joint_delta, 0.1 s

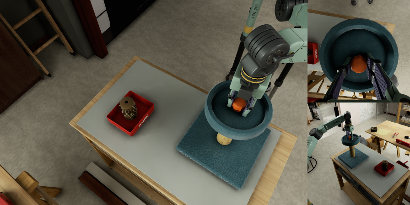R joints -26 110 75 69 75 111 137, 787 -113 301, -1 -1 -100, 9 100 -1, 37. Torso joints 579. Camera 1209 -169 922, -46 -26 -85, -38 92 -8

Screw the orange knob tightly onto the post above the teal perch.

R500500500500500500500520
